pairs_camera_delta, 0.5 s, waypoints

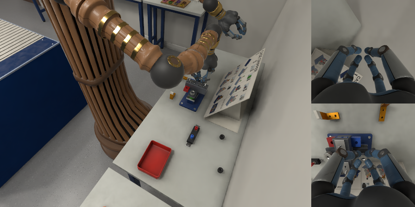R 266 -150 1057, 0 63 78, 96 -20 17, 22, tips 0 -21 178, 21 0 178, 0 21 179, -21 0 178. L 531 -438 1135, 79 44 42, 32 -89 34, 19, tips 0 19 179, 20 0 179, 0 -19 179, -19 0 179. Base. Camera 845, 0 -63 -78

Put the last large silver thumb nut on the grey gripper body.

R: position x=-1 y=+2 z=+3 grip=+6 thumb thumb_x=+0 thumb_y=-4 thumb_z=+0 index index_x=+3 index_y=-1 index_z=+0 middle middle_x=+0 middle_y=+2 middle_z=+0 ring ring_x=-4 ring_y=+0 ring_z=+0 | L: position x=+0 y=+0 z=+0 thumb thumb_x=+0 thumb_y=+1 thumb_z=+0 index index_x=+0 index_y=+1 index_z=+0 middle middle_x=+0 middle_y=+0 middle_z=+0 ring ring_x=+0 ring_y=+0 ring_z=+0 | base forward=+0 left=+0 turn_left=+0.0
